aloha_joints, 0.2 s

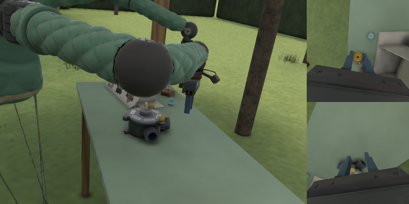R joints 88 87 -95 123 -94 84 91, 570 -526 182, 0 0 -100, -81 -58 0, 40. L joints 103 4 -120 65 115 -70 118, 925 -121 193, 0 0 -100, -91 42 0, 26. Torso joints 725. Base. Camera -204 -1248 596, 60 72 -36, 79 -61 9
[1.802, 0.066, -2.093, 1.134, 2.011, -1.222, 2.067, 0.24, 1.538, 1.520, -1.655, 2.144, -1.649, 1.469, 1.581, 0.36, 0.725, 0.000, 0.000, 0.000]

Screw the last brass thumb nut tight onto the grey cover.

[1.802, 0.001, -2.076, 1.141, 2.009, -1.222, 2.089, 0.00, 1.537, 1.520, -1.656, 2.144, -1.650, 1.469, 1.581, 0.36, 0.725, 0.000, 0.000, 0.000]
